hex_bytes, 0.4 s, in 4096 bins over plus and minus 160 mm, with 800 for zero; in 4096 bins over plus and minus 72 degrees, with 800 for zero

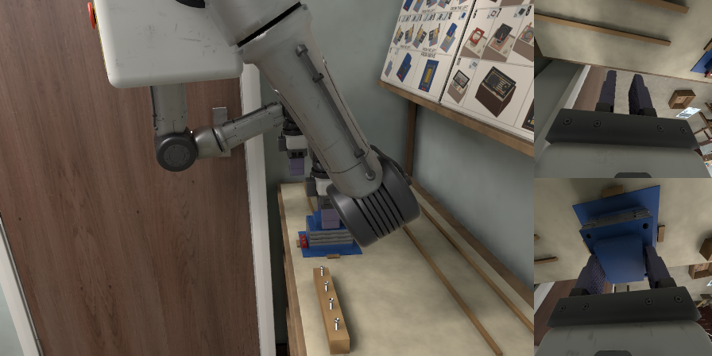R 117 411 845, 1 100 0, 2 0 -100, 60. L 62 372 1074, 0 100 0, 2 0 -100, 22. Base. Camera 489, -2 34 94, 100 5 0

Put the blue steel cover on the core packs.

AB57FC8107FC7F17FF5D5800800800800800800C46800800800
